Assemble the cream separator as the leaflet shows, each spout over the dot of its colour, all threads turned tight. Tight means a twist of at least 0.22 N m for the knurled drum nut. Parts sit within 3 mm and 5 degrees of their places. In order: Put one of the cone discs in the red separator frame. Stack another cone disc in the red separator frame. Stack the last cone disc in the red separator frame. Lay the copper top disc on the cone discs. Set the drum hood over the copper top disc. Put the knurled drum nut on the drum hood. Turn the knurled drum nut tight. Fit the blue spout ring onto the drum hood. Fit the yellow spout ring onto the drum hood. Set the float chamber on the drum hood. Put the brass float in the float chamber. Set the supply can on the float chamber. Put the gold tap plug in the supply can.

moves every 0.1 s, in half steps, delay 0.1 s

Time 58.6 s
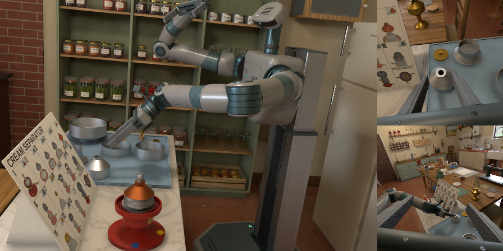C516 R490492652465533412414527544128e472532750 L441606568430571489485500599056e547543516

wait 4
L501498499
hold
hold
L503498500
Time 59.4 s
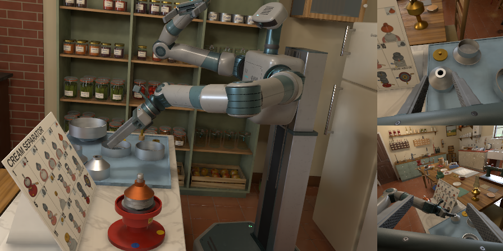C516 R490492652465533412414527544128e472532750 L441606568430571490485500599056e547543516

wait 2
L487512498
L472528497
L458544494
L452550494e464524524
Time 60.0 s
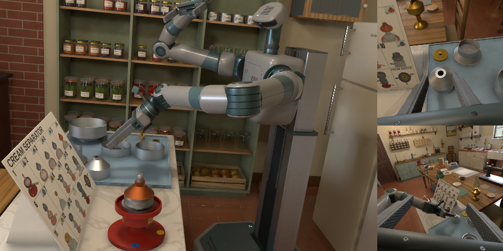C516 R490492652465532412414527544128e472532750 L439608568430571490485500599056e546544517

L455546494
L462540495
L470530495
L477522497
